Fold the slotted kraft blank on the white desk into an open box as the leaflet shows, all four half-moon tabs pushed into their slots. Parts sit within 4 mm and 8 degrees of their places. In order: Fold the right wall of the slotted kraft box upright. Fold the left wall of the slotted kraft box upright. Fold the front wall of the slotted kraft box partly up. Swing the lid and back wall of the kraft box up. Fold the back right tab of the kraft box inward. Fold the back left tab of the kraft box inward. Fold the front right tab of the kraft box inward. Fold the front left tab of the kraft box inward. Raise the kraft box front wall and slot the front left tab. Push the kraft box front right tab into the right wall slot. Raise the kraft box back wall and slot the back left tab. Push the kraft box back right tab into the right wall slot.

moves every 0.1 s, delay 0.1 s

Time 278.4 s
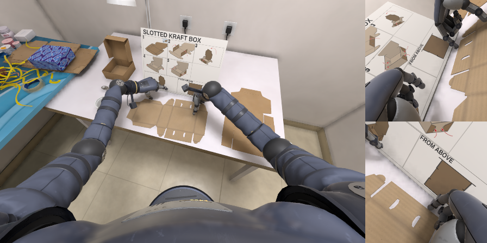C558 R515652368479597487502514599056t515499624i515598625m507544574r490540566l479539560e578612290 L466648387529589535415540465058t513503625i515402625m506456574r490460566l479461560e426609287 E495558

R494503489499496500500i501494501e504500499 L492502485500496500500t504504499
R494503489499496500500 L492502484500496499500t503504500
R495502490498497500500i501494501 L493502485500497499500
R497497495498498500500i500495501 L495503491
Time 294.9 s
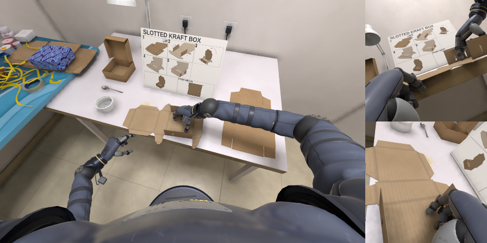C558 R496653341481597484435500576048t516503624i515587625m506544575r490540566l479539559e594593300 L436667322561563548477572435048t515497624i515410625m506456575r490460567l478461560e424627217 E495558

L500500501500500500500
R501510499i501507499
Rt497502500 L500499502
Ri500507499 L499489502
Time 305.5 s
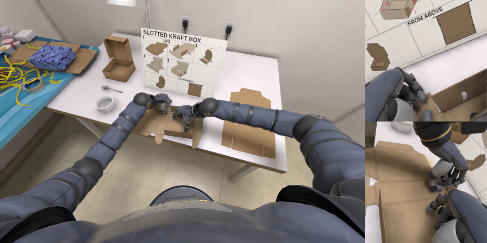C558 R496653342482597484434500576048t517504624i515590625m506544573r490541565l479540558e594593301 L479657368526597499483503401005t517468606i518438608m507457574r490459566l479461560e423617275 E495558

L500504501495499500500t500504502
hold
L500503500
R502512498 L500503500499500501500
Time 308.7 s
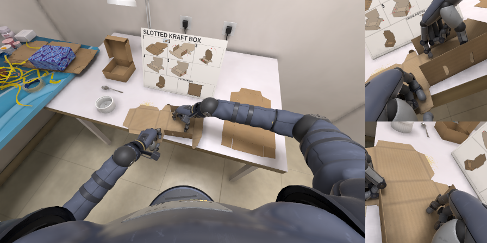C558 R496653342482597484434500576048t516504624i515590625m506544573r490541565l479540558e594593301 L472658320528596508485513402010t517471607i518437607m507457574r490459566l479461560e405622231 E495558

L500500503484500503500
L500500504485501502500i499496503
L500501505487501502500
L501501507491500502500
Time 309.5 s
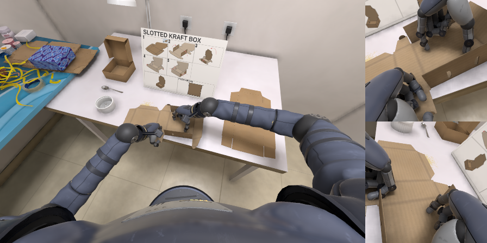C558 R496653342482597484435500576048t517504624i515590625m506544573r490541565l479540558e594593301 L472657322524596483484487402010t517471607i518436608m507457574r490459566l479461560e407622245 E495558

L500505504510500498500
L500504502505500499500
L500504502502500500500
L500502503t499501501
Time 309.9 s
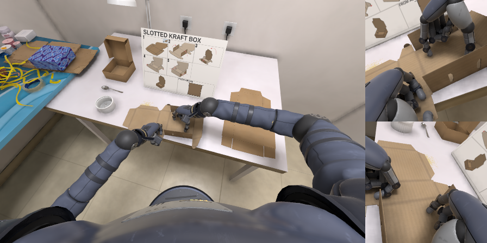C558 R496653342482597484435501576047t516504624i515590625m506544573r490541565l479540558e594593301 L473657324526596497484501401010t518470605i517433608m507457574r490459566l479461560e407623239 E495558

L500495506i499498501
R502509498 L501487511i500499501
R503495498 L502484518i501502499
R502481498 L503487520i501503498
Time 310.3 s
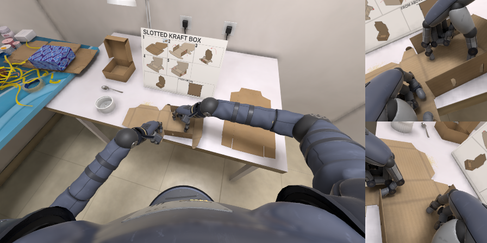C558 R496653341482597484434501576047t516504624i515590625m506544573r490541565l479540558e594593301 L473654326526597498484502401012t517471606i517431609m507457574r490459566l479461560e407622241 E495558

R500480500t499499500m500500501r500500501l500500501 L503493513
R500491499500500500500t500499500
Rm500500501 Li500501500
hold
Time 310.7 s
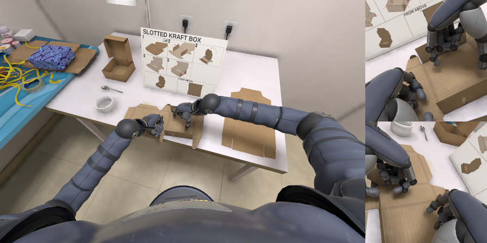C558 R497647340482597483435501576048t515504625i515590625m506543574r490541566l478539559e596590301 L474651331526597497484501401011t517471606i518434607m507457574r490459566l479461560e409622246 E495558

hold
hold
R500500500 L500500499
hold
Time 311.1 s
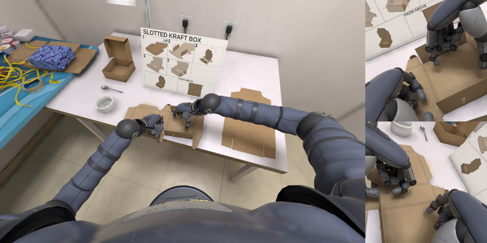C558 R497647340482597483435501576048t515504625i515590625m506543574r490541566l478540559e596590301 L474651331526597497484501401010t517471606i518435608m507457574r490459566l479461560e409622246 E495558

hold
hold
R507490500498507500500t500503496i500492490 L502498508500506500500t499509500i498491500
R513481501495514499500t501510488i501488482 L504496516500512500500t498514504i497483505
R517481505494516499500t501511483i502490484 L506495517500514501500t498516511i498479514
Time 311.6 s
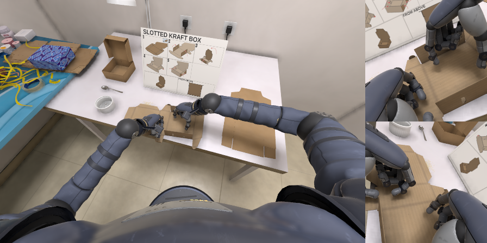C558 R499644341481597482440503580042t515507622i515583620m506543574r490541566l478540559e598589300 L475650334526597496478502402018t517476607i517430608m507457574r490459566l479461560e408621251 E495558

R517485508495516500500t501509486i502491492 L509496514500515501500t498516514i499486513
R518489512495516499500t500510493i501490499 L511497511500515500500t498511510
R518492515494516499500t500510498i500495500e504493501 L513497509500514500500t498505504
R518496518494516499500t500504499i500496500e503493502 L514498507500514500500
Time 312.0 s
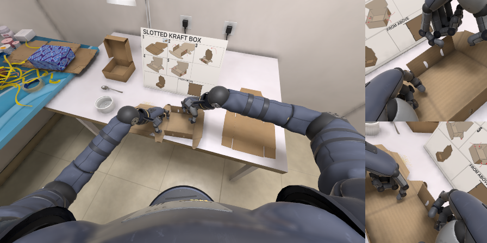C558 R505638344478595480459510591024t516519607i517572608m506543574r490541566l478540559e600588299 L478649338523597491459501409044t514494621i515412622m507457574r490459566l479461560e407618260 E495558

R518500520494516499500 L516500506500514500500t501500500
R518504521494516499500t500499500 L517501504499514501500
R517506521495516499500t501502500 L517501502499514501500
R515508521495516499500t500499500 L518501501500514500500
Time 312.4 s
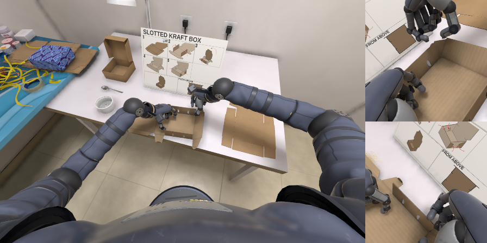C558 R513638352474594477482519597017t516523606i517568608m506543574r490541566l478540559e601586299 L485649341520597485441500420045t514494621i515412622m507457574r490459566l479461560e410616268 E495558

R514510521495516500500t500502499i500496499m500500499r500500499l500500499 L518503500500514500500t499500500
R513513519495516499500t500502500i500499500m500500501r500499500l500499500 L517503499500514500500
R512515517495516499500i500498499m500500499r500500499 L517504498500514500500
R510517514495516499500i500502501m500500501r500500501 L516505498500514501500
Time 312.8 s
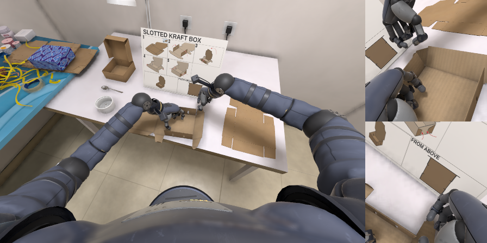C558 R519642361468592477507527596014t517525606i517566607m506543574r490540566l478539559e599588300 L492650341516597481425500434045t514494621i515412622m507457574r490459566l479461560e415614275 E495558

R508518511494517499500 L514506499500513501500
R505519507495517499500 L508512499500508500500
R504519503495515499500 L502517499
R504516498497509500500e497504499 L500512499
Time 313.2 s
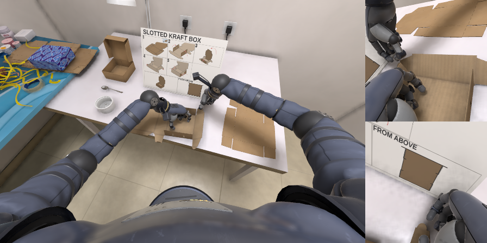C558 R523650366464590477530535589014t517526606i517568608m506543574r490540567l478539559e594591301 L498653340511597479414499449045t514494621i515412622m507457574r490459566l479461560e419612280 E495558

R504513496
R504509498
Li499499500
hold
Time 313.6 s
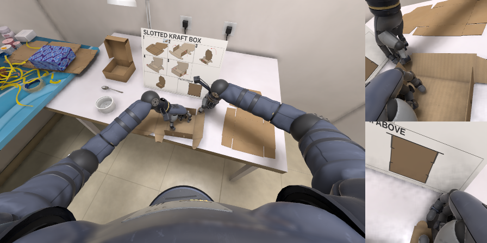C558 R524655366462590478537537585014t517526606i518567608m506543575r490540567l478539559e593593301 L498654341511597479414499449046t515496621i515413622m507457574r490459566l479461560e420613281 E495558

hold
R500502498497494501500t500505500i500495500 Li499499501
R499502495495488501500 Lt498498500
R499503497498484500500t500503500i500498500 Lt498497500i499498501
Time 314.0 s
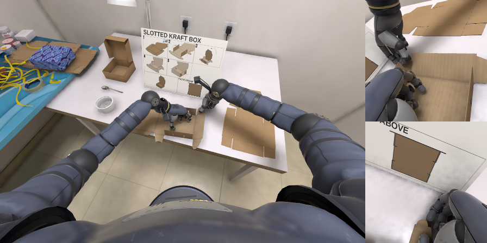C558 R524655365462589474532539586010t517529606i518565608m506543575r490540567l478539559e594592301 L498654341511597479414499449046t514495621i515413622m507457574r490459566l479461560e420612281 E495558

R499504500503483499500t501503499i501497498m500500499r500500499 Lt498496499
R499505500509487498500t501508496i502491495m500500497r500500497l501501498 Lt498495499
R498505500514492498500t501513494i502487493l501501497 L499512499t498495499
R498504501514496498500t501509496i502490496m500500497r500500497 Lt497494499
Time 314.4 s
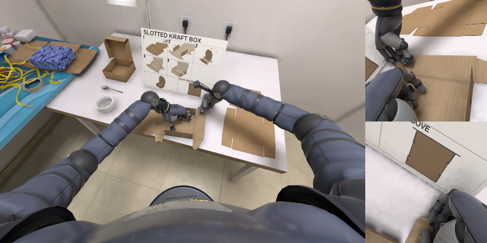C558 R524656364470592475515530594001t518535604i519560605m506543572r490540565l479539558e595592301 L498653341512597480414500449045t514494621i515412623m507457574r490459566l479461560e420613281 E495558

R498503500511499499500t500505499i501494498m500500497r500500497l501500498 Lt498494499
R498503499510500499500t499499502i500497500m500500497r500500497l501500498 Lt499494499
R497503499511500499500t499497503i500498501m500500497r500500497l500500498
R496505499512501498500t499495504i500500501m500500497r500500497l500500498 Lt498496499
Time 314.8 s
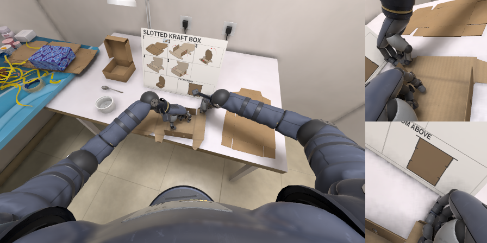C558 R524657365473596492514512598000t519542601i519557605m506543569r490540561l479540555e598594297 L498654341512597480414500449040t515490620i515412623m507457574r490459566l479461560e420613280 E495558

R496505499514502498500t499495503m500500497l500500498e500509492 Lt498498500i499497500
R497503499515502498500t499498502i500498500m500501498r500501498l500501499 Lt498498500
R499500498514501498500t499498502i500498500m500501500r499502500 Lt497499500i499497499
R498500496512500498500t500498502m500500502r499501501l500500501
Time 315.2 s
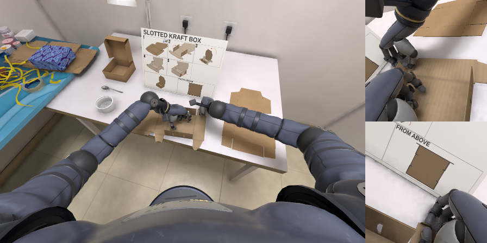C558 R523658366476596513517491598000t518538604i518558607m507544565r490541558l479540553e598598293 L498654341512597480414501449039t515488620i515412623m507457574r490459566l479461560e420613280 E495558

R498500495510500499500i500499499m500500503r500500503l500500502 Lt497501500
R498501493t500498501m500500504r500499503l500499503
R499502494i500499500r500499503
R500503496496500500500t500498501i500502501m500500503l501500502 Li500497501
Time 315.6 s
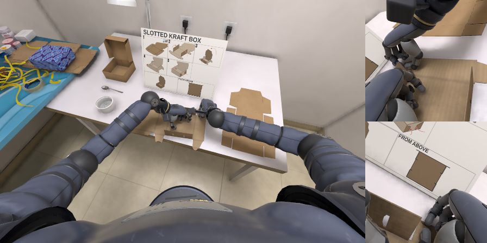C558 R523657363477594524516480597000t518537606i518558607m507544569r490541562l478540556e599601289 L498654341512597480414500449039t514488620i515412622m507457574r490459566l479461560e420613281 E495558

R500503498491500501500t500495501i500504501r500500502l501500502 Lt497501501
R500503499489500502500m500500502 Lt497502500
R500503500490500501500
R500503500494500501500i499501500m500500501r500500501l500500501 Lt497503500
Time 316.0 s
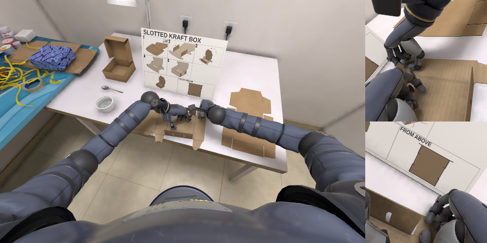C558 R522658361476596512517492598003t518534605i519561608m507544572r490540564l479539558e599600290 L498654341512597480414500449039t514489620i515413622m507457574r490459566l479461560e420613281 E495558

hold
Rm500500501 Li499495501
Lt496502501
R500501500
R500492495i500501500
R499483488t500497501i500502500m500500501r500500501l500500501 Li500494500
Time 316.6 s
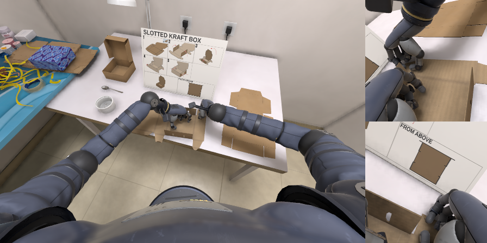C558 R522657361475596509517495598005t518533606i518562608m507544573r490540565l479539559e599599291 L498653341513597480414501449039t514489620i515413623m507457574r490459566l479461560e420613280 E495558

R500483475504500499500t500497500i500503500e512496492
R500490462508500498500 Li500493499
R498495456508500498500
R494499455507499499500 Lt496503500
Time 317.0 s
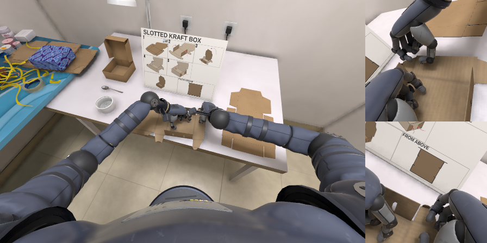C558 R522651350476596515517489598009t518530606i518565608m507544574r490540566l478539559e604598287 L498654341513597480414501449039t514489620i515413623m507457574r490459566l479461560e420613280 E495558

R491501456507499499500e502513481
R490503456506500499500e498514483
R489505455506500499500e494517481 Lt496502500
R488508456507500499500e492519479 Lt497502500i500497500
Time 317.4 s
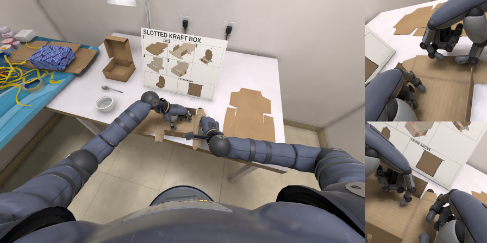C558 R519650330478594525516478596010t518529606i518565608m507544574r490540566l478539559e605604278 L498653341512597480414500449041t514489620i515410622m507457574r490459566l479461560e420613281 E495558

R489514460509500499500e489520478
R490519466510500498500e488518478 Li499497501
R494519481507500498500e491512485 Li499498501
R498515496504499499500e496506494
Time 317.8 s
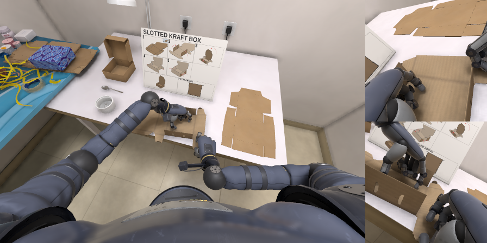C558 R515655312480591537515465593010t518529606i518565608m507544574r490540566l478539559e601612269 L498654341512597480414500449041t514489619i515410622m507457574r490459566l479461560e420613280 E495558

R500509502502499500500e499502499
Li500498500
Lt498501500
Ri499500501 Li500499500
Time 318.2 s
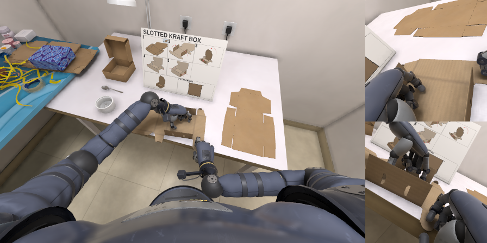C558 R514659311480589541514461591010t518529606i518565607m507544574r490540566l478539559e600613267 L498654341513597480414501449041t514489619i515410622m507457574r490459566l479461560e420613280 E495558

R500502502 Lt497501500
R501502506
R501502510498501500500
R501502509492501501500 Lt497500501i500500501
R501501506486500502500
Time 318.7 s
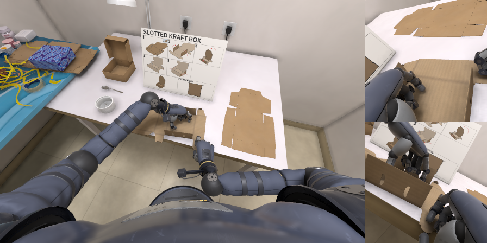C558 R514659313480589541515462591009t518529606i518564607m507544574r490540566l478539559e600613268 L498654341513597480414501449041t514490619i515410622m507457574r490459566l479461560e420613280 E495558

R501500504484500503500t499500500i499502502 Lt497500500i500501501
R501499504483500503500i499503503
R501499504483500502500e504491513
R501499504483500502500i499504503e504490514 Lt498500500i500501500
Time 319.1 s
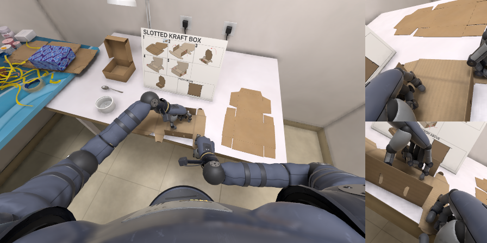C558 R514658313477595521516483597010t517529607i518563607m507544574r490540566l478539559e602611271 L498654341513597480414501449041t514489619i515410623m507457574r490459566l479461560e420613280 E495558

R501499504484500503500e504491512 Li500502500
R501499504485500503500
R501500505488500502500i499504502
R502501507491499501500 Lt497499500
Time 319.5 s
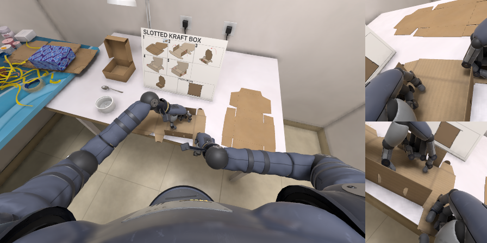C558 R514657313473596497516508598010t517529607i518564608m507544574r490540566l478539559e603606277 L498654341513597480414501449041t514489619i515410622m507457574r490459566l479461560e420613280 E495558

R502501509 Li500503501
R502502510499500500500i499505502
R502503509507500499500t501501499 Li500504501
R501504508513500498500
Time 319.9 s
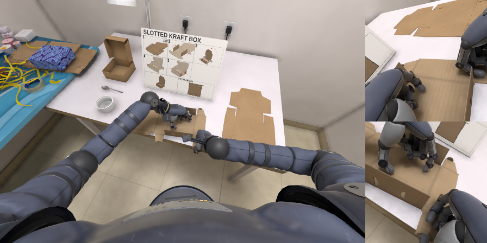C558 R515657316473596494516511598011t517528607i517565608m507544574r490540566l478539559e604606277 L498654341513597480414501449041t514489619i515410622m507457574r490459566l479461560e420613280 E495558

R500504504509500498500
Lt498498500i500504501
Li500505501
Ri499502502 Lt497498500
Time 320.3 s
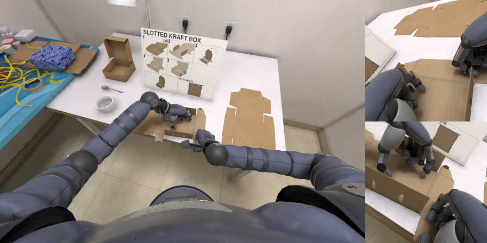C558 R515657317475597505516499599010t518530605i517566608m507544574r490540566l478539559e603607276 L498654341513597480414501449041t514489619i515410622m507457574r490459566l479461560e420613280 E495558

R501501503t499494502i499506501 Lt498498500
R502492508t498485501i497516500
R503483512t497480508i496528510
R507481508500500503500t498482515i498520516e512487504 Li500506500
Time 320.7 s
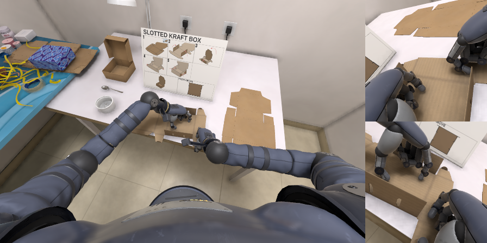C558 R515655319475597505516500599026t517520607i516578610m507544574r490540566l478539559e603607276 L498653341513597480414501449040t514489619i515410623m507457574r490459566l479461560e420613280 E495558

R513485503501500506500t500488515i501507512
R517489501501500507500t502493509i502497505 Lt497499500
R517492501500500508500t500498503 Li499507500
R516494502500500508500t499500501
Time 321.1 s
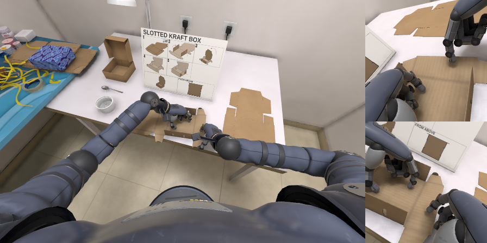C558 R521648320467594506516500599049t517503624i515591625m507544574r490540566l478539559e611600275 L498654341513597480414501449041t514489620i515411622m507457574r490459566l479461560e420613280 E495558

R516497503501500507500
R515500503501500507500
R514502503501500507500 Lt498499500
R512504504501500507500 Li500507501
